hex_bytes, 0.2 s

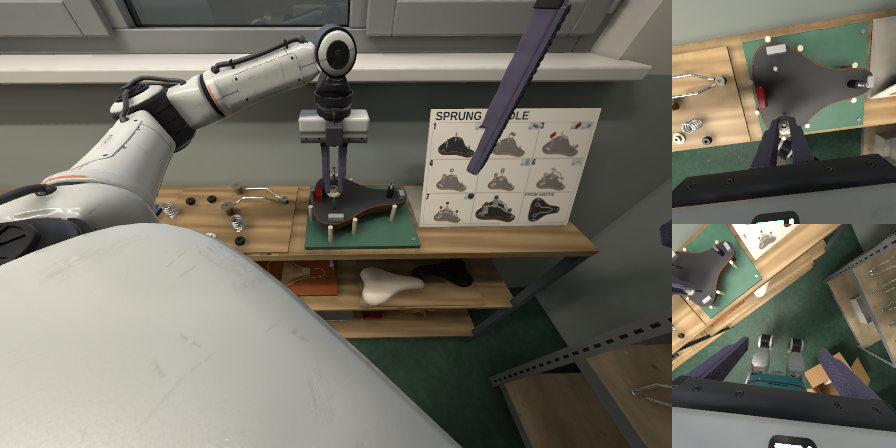R 194 116 152, 0 100 0, 75 0 -67, 128. L -5 326 434, -1 100 -2, 100 1 2, 19. Base. Camera 468, 0 73 69, 100 0 0

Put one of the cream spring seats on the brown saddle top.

800800800800800800000805802937800800800FFF800800800
